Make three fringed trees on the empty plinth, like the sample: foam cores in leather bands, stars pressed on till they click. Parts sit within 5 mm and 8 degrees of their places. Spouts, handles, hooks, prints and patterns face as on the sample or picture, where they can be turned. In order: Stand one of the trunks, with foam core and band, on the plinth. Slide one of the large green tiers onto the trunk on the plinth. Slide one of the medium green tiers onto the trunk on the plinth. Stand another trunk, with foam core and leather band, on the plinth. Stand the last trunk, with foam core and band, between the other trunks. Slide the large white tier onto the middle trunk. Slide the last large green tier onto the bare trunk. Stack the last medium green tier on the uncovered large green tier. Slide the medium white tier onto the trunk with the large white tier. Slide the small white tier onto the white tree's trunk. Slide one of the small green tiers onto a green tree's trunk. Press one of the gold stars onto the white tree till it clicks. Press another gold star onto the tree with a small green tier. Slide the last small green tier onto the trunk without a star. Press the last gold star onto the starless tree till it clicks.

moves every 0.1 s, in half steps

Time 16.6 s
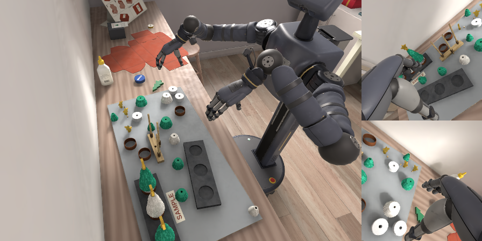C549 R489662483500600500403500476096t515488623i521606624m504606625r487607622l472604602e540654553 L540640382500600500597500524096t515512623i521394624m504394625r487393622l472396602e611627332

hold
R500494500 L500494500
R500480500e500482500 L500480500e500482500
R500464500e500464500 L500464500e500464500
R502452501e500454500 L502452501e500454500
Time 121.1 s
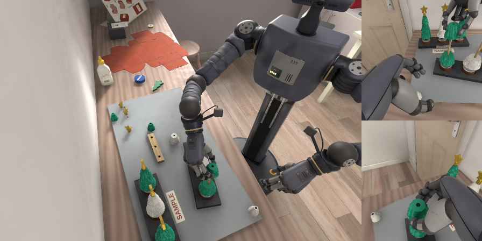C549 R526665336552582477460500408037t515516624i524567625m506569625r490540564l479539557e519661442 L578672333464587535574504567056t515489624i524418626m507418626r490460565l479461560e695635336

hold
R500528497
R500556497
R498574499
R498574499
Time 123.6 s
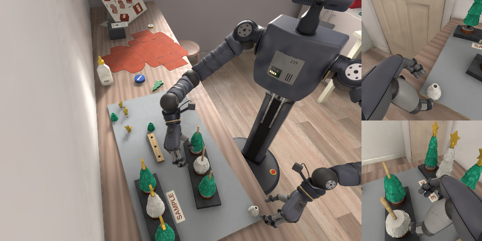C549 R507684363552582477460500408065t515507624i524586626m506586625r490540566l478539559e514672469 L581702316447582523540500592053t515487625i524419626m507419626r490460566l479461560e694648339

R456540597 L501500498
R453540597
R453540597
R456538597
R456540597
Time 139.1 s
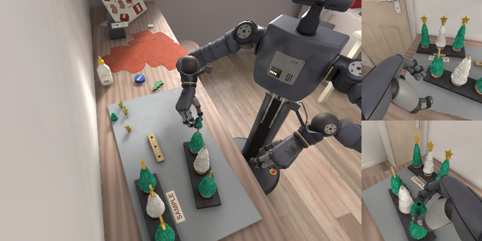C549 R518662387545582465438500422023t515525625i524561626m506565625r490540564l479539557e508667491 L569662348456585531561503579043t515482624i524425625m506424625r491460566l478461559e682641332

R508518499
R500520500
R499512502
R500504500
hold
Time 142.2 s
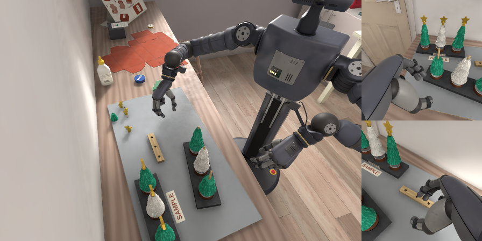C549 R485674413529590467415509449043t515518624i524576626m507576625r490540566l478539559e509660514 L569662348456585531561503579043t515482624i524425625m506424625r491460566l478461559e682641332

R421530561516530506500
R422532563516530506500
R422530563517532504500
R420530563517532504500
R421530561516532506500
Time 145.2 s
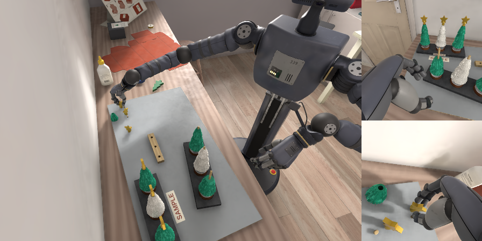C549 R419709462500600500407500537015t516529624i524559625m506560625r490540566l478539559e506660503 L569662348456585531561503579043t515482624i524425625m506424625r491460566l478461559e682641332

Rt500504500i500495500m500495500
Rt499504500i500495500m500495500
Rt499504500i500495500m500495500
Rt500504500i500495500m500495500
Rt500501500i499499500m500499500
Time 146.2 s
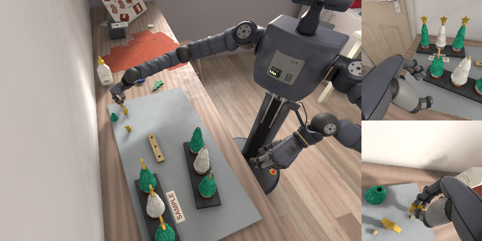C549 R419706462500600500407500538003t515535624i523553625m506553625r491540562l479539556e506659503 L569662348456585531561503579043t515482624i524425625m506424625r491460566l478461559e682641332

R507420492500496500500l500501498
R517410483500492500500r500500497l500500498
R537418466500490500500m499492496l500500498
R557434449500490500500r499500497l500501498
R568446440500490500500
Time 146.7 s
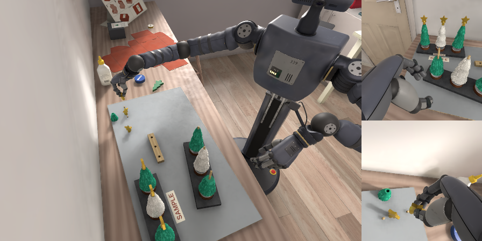C549 R428685453499600500405499531003t515535624i523553626m507553625r490540558l479541553e504655506 L569662348456585531561503579043t515482624i524425625m506424625r491460566l478461559e682641332

R570452437498490499500
R573454433500490497500t501516494r500501499l500501498
R571456432500490497500e492496472
R571458432500490500500
R573458433500490500500r500501499
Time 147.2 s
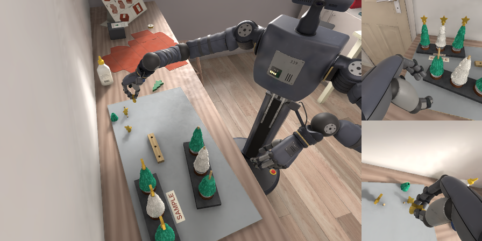C549 R447673436499600500402499522003t515535624i523553626m507553625r490541557l478542551e503655501 L569662348456585531561503579043t515482624i524425625m506424625r491460566l478461559e682641332

R573458433501490498500
R573458433500490497500
R573460431498490499500r500502499e493492447
R573462431500490500500e481454460
R574462432500490500500e474422472
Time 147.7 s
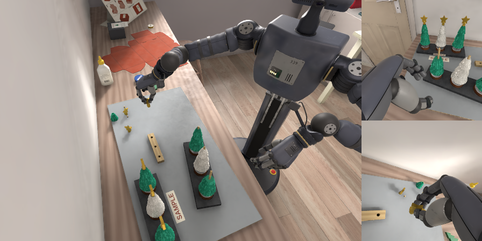C549 R466662417499600500401499513003t515535624i523553626m507553625r490543556l478542551e500651488 L569662348456585531561503579043t515482624i524425625m506424625r491460566l478461559e682641332

R574464435500492497500e475412471
R574468435500492497500e483418462
R573470433500490500500e491428452 L500500500
R576474430500490500500e497436445
R577478429498490499500e505444433
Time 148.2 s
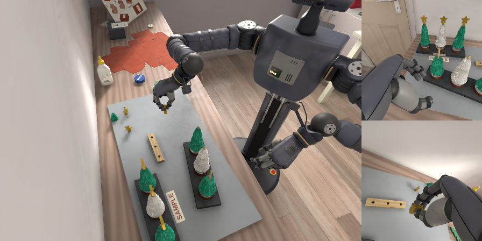C549 R487655399499600500400499504003t515535624i523553626m507553625r490543556l478542551e496631476 L569662348456585531561503579043t515482624i524425625m506424625r491460566l478461559e682641332

R577482429498490499500e510454430
R580488429500490497500e514464428
R580498429500490497500e522458429 Le500496500
R578506427500490500500e526448430
R577512429500490500500e530444434
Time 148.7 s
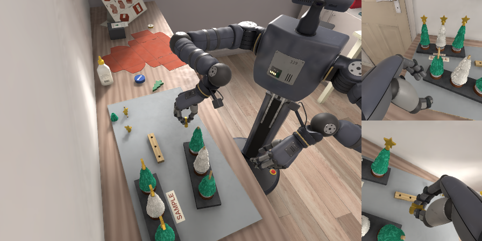C549 R508654380500600500400500495003t515535624i523553626m507553625r490543556l478542551e501618457 L569662348457585531561503579043t515482624i524425625m506424625r491460566l478461559e682641332

R577514432498490499500e537444432
R565514443498492499500e537452442
R548512457500494500500e532460456
R525506477500496500500e520474477
R508502494
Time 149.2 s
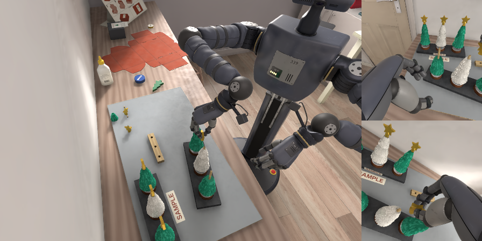C549 R521657368500600500401500489003t515535624i523553626m507553625r490543556l478542551e509607443 L569662348456585531561503579043t515482624i524425625m506424625r491460566l478461559e682640332

hold
hold
hold
hold
R513502479498498506500
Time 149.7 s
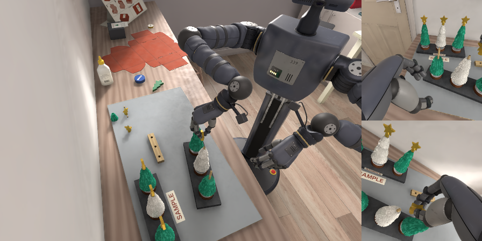C549 R520657368500600500401500489003t515535624i523553626m507553625r490543556l478542551e509607443 L569662348456585531561503579043t515482624i524425625m506424625r491460566l478461559e682640332

R520506462498496511500
R517510467
R510512482
R502516494
R499518502
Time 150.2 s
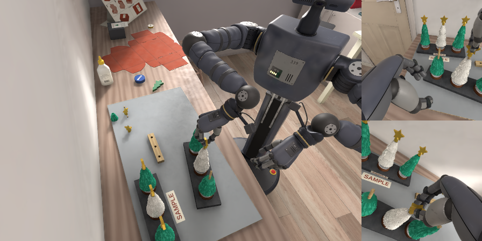C549 R523660362495600499401495488003t515535624i523553626m507553625r490543556l478542551e513608437 L569662348456585531561503579043t515482624i524425625m506424625r491460566l478461559e682640332

R497512500
R498506496i499492497m498491495
hold
hold
hold
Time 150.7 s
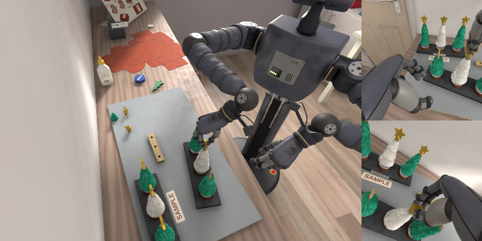C549 R523662361495600499401495488003t515535624i525553625m505553625r490543556l478542551e513609437 L569662348456585531561503579043t515482624i524425625m506424625r491460566l478461559e682640332

Ri498493497m500492496
hold
hold
R500506500
R500516500
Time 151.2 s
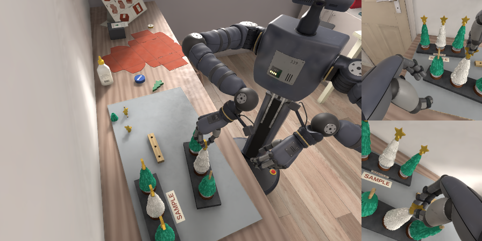C549 R523662361495600499401495488003t515535624i525553625m505553625r490543556l478542551e513609437 L569662348456585531561503579043t515482624i524425625m506424625r491460566l478461559e682640332

R500522500
R502522501
R502522501
hold
hold
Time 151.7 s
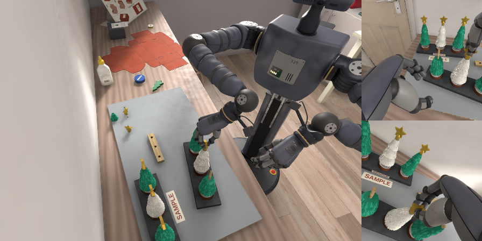C549 R523663361495600498401494488002t515535624i525552625m505553625r490543556l478542551e513611437 L569662348456585531561503579043t515482624i524425625m506424625r491460566l478461559e682640332

R497516500
R497502500
R499488502e502488501
R500486500e503486500
R500490500e502490501
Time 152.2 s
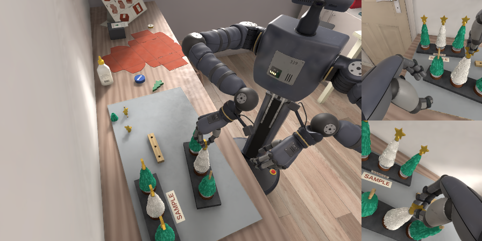C549 R523661361495600499401495488003t515535624i525552625m505553625r490543556l478542551e514609437 L569662348456585531561503579043t515482624i524425625m506424625r491460566l478461559e682640332

hold
hold
hold
hold
hold
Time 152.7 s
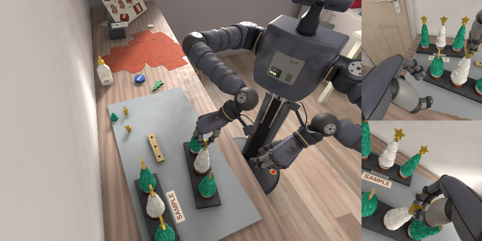C549 R523661361495600499401495488003t515535624i525552625m505553625r490543556l478542551e514608437 L569662348456585531561503579043t515482624i524425625m506424625r491460566l478461559e682640332

hold
hold
hold
R499506502t501510497i498495498m500495498
R499510502502500501500t500502500i500499500m500499500
Rt500499500i500501500m500501500
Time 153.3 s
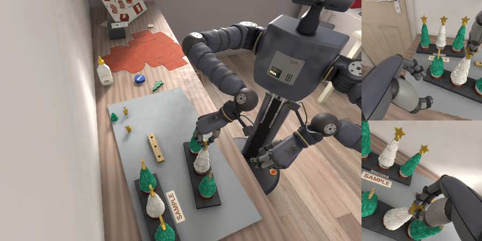C549 R523662362495600500401495488004t515534624i524553625m505553626r490543556l478542551e514609437 L569662348456585531561503579043t515482624i524425625m506424625r491460566l478461559e682640332

R500496500t500498500i500503500m500502500
R499474502t500497499i500504499m500504499
R492458506500502500500t500494500i500509500m500509500r500499501l500499501
R468464531500508500500t500488500i500516500m500515500r500499502e487458534
R442484555498512499500t500492500r500498506l501498505e470466556
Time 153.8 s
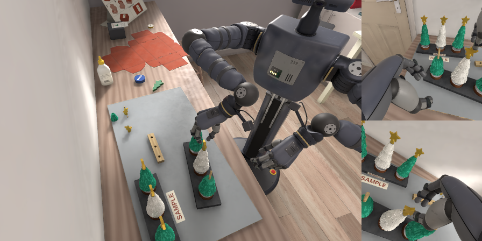C549 R520656364494600500401494490021t514527624i525562625m505563625r490543557l478541551e513604440 L569662348456585531561503579043t515482624i524425625m506424625r491460566l478461559e682640332

R426508571498514499500m501508500r500499504l500499504e458490570
R422528575500516497500i499503500r500498507l501499506e457512571
R422536573501516498500e460520571
R423538571500516500500r500499504l501499504e464522572
R426538571500516500500r500500502l500500502e470518572
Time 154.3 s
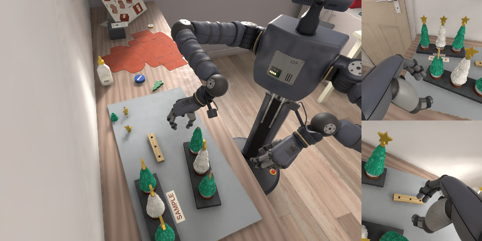C549 R500663383496600500400496504034t514522624i524571625m506571625r490540565l479539558e502606459 L569662348456585531561503579043t515482624i524425625m506424625r491460566l478461559e682640332

R427540572501516498500l500500501
R425538572500514497500
R423538574498514499500
R423538571500516500500e486520565
R426538571500516500500e492514559
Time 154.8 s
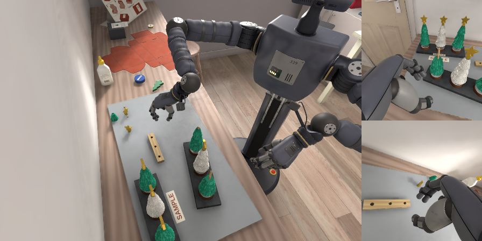C549 R480673403497600500402497518034t514522624i524571625m506571625r490540566l479539559e497612477 L569662348456585531561503579043t515482624i524425625m506424625r491460566l478461559e682640332

R426538571500516500500e493520563
R425538572500516500500e496528557
R425538572501516498500
R425538572498514499500
R426538571498514499500
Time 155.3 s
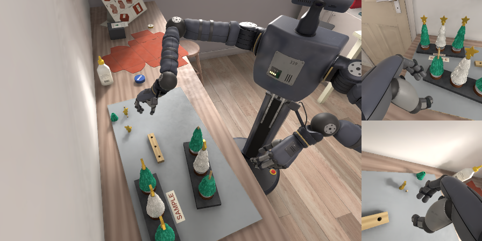C549 R460683422499600500405499532034t514522624i524571625m506571625r490540566l479539559e496618493 L569662348456585531561503579043t515482624i524425625m506424625r491460566l478461559e682641332

R426538571500516500500
R426538571500516500500e502512525
R425538572500516500500
R425538572500516500500
R427536569500514500500
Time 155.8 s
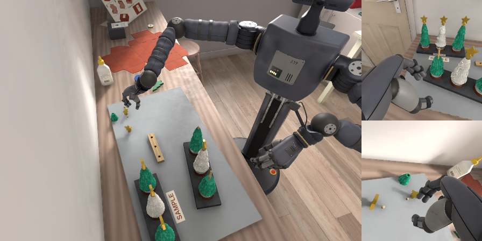C549 R438695443500600500412500547034t514522624i524571625m506571625r490540566l479539559e497624501 L569662348456585531561503579043t515482624i524425625m506424625r491460566l478461559e682640332

R436530559500512500500
R452524546500510500500
R474512525500506500500
hold
hold
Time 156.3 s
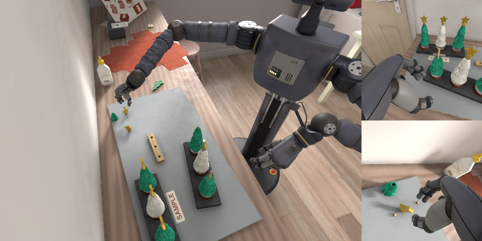C549 R429699451501600500414501552034t514522624i524571625m506571625r490540566l479539559e497626501 L569662348456585531561503579043t515482624i524425625m506424625r491460566l478461559e682640332

R503500500
R501504498t501503500i500497500m500496500
R495518490t501504500i500496500m500495500
R492534482i500496500m500495500e495510466
R493542486500502500500t500503501i500496501m500495500e498514472
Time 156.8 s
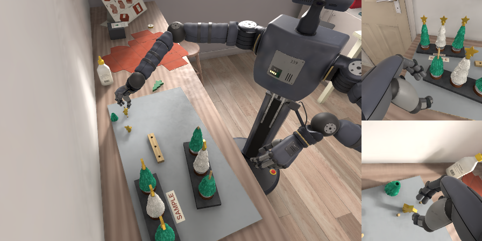C549 R428703450500600500414500552026t515526624i524567625m506566625r490540566l479539559e496627497 L569662348456585531561503579043t515482624i524425625m506424625r491460566l478461559e682640332

R497538492t500502501i500496501m500495500e500514482
R498526499t500503500i500495500m500495500e501510490
R500514500t500505500i500493500m500495500
R502506501t500505500i500493500m500495500
Rt500504500i500494500m500495500
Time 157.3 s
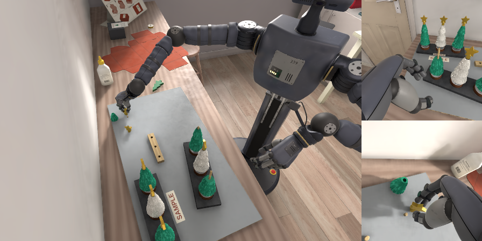C549 R428709449500600500415500553013t515531625i524560626m506559626r490540566l479539559e496630494 L569662348456585531561503579043t515482624i524425625m506424625r491460566l478461559e682640332

R500500500t500505500i500493499m500494500
Rt500505500i500493500m500494500
Rt500505500m500495500
Rt500504499i499498499m500498499
Rt501511496i498496497m499496497r500500498l500500498
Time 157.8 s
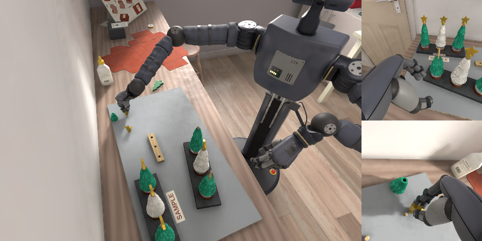C549 R428709449500600500415500553005t515533625i524553626m507553626r490540566l479539559e496630494 L569662348456585531561503579043t515482624i524425625m506424625r491460566l478461559e682640332

Rt502518493i498494496m499493495r500500497
Rt502519493l501500497
Rt502518494i498490496m499491496r500500497
R504486498500498500500r500500497l501501498
R510462495l500500498
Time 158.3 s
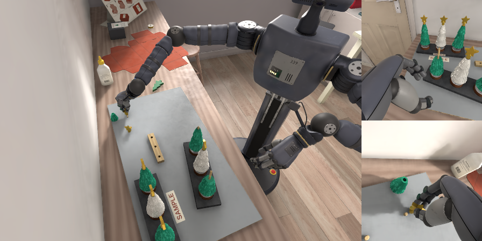C549 R428708448500600500415500552003t515536624i524554626m505553625r490540562l479540556e496629495 L569662348456585531561503579043t515482624i524425625m506424625r491460566l478461559e682640332

R527444484500494500500r500500497l500500498
R554440468500488500500
R576444455500484500500r500501497l500501498e502472523
R584450448500482500500e501474514 Le500500500
R585456447500482500500e502476507
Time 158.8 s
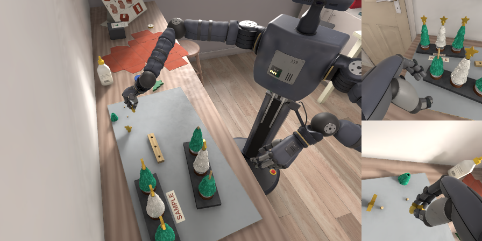C549 R443694439500600500409500542003t515535624i523553626m505553625r491541558l479540553e497623500 L569662348456585531561503579043t515482624i524425625m506424625r491460566l478461559e682640332

R585458447500482500500t501518494r499501498l500501498
R585458447500482497500
R585458447500482497500
R584456448501482498500r500502499
R585456447500482500500e498478472
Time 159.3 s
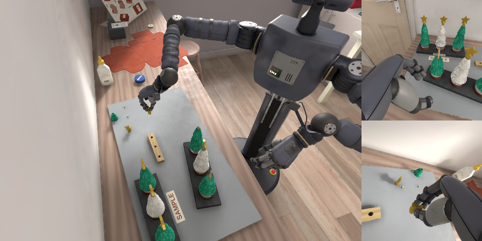C549 R465682425500600500404500527003t515535624i523553626m505553626r490542556l478542551e496619498 L569662348456585531561503579043t515482624i524425625m506424625r491460566l478461559e682640332

R585458447500482500500e498476469
R585458447501482498500e498478459
R587458448500482497500e500478457
R584456448498482499500e502476452
R584456448500482500500e503476447
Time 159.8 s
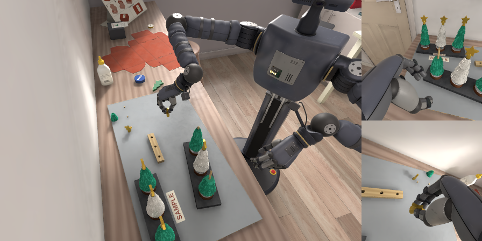C549 R488671411500600499401500510003t515535624i523553626m505553626r490543556l478542551e496612487 L569662348456585531561503579043t515482624i524425625m506424625r491460566l478461559e682640332

R585456447501482498500e505476441
R585458447501482498500e509474437
R585456447500482500500e514472435
R577460453500482500500e517474438
R564468463500486500500e516472451
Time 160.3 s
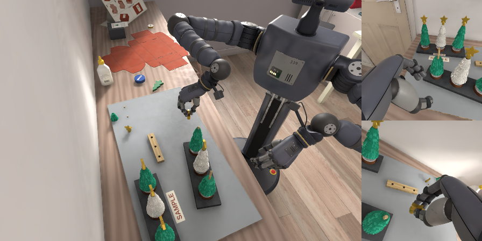C549 R511659397499600500400499493003t515535624i523553626m505553626r490543556l478542551e499605470 L569662348456585531561503579043t515482624i524425625m506424625r491460566l478461559e682640332

R542478476498490499500e515474468
R518490489e508484488
hold
R499502502
hold
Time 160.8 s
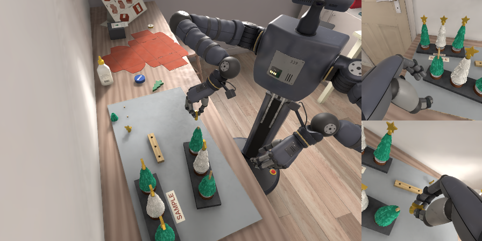C549 R516657394500600500401500489003t515535624i523553626m505553626r490543556l478542551e501602466 L569662348456585531561503579043t515482624i524425625m506424625r491460566l478461559e682640332

R505502488502498501500
R513506466503494505500
R517510459505492507500
R512512471
R505516488
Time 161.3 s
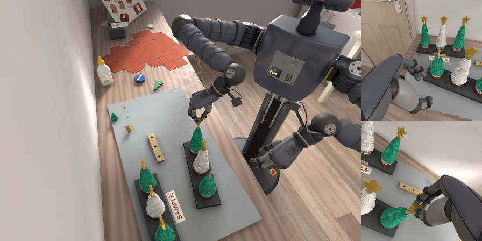C549 R519659387497600502401497485003t515535624i523553626m505553626r490543556l478542551e503603458 L569662347456585531561503579043t515482624i524425625m506424625r491460566l478461559e682640332

R500520500
R497516503
R499508502
hold
hold
